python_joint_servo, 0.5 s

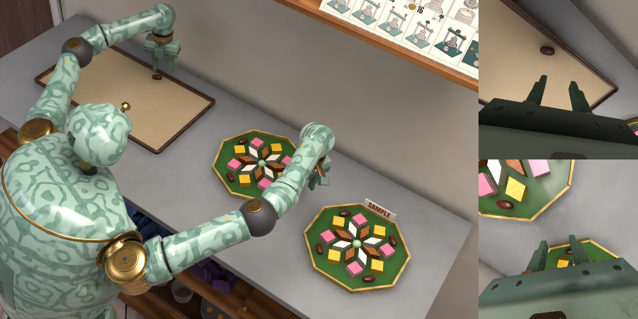R joints 126 21 -102 47 -115 117 83, 710 -233 93, -1 0 -100, -99 13 1, 42. L joints 129 48 -103 59 141 -121 92, 653 433 95, -1 0 -100, 66 -75 -1, 44. Torso joints 121. Base. Camera -153 -899 1377, 45 50 -74, 80 -60 8
right.servo_j([2.202, 0.371, -1.781, 0.821, -2.000, 2.047, 1.445])
right.gripper.move(0.042)
left.servo_j([2.260, 0.835, -1.798, 1.022, 2.468, -2.106, 1.611])
left.gripper.move(0.044)
torso.move(0.121)
base.move(0.000, 0.000, 0.000)

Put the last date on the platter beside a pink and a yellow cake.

right.servo_j([2.202, 0.370, -1.782, 0.820, -2.000, 2.047, 1.443])
left.servo_j([2.229, 0.810, -1.781, 0.794, 2.437, -2.127, 1.517])
